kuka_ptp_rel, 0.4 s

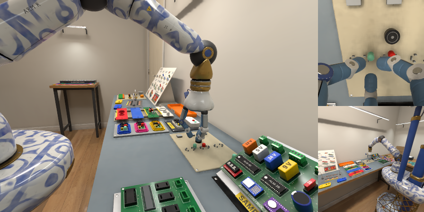R joints -21 45 -25 81 21 58 22, 603 47 53, 0 0 -100, 86 -51 0, 17, tips 0 -17 146, 15 9 147, -14 8 146. Torso joints 521. Base. Camera 378 -347 265, 23 94 -26, 97 -24 2

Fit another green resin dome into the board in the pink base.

PTP_REL {A1 0.28, A2 1.13, A3 0.47, A4 0.32, A5 0.40, A6 -1.42, A7 -0.27}
GRIP(17.6)
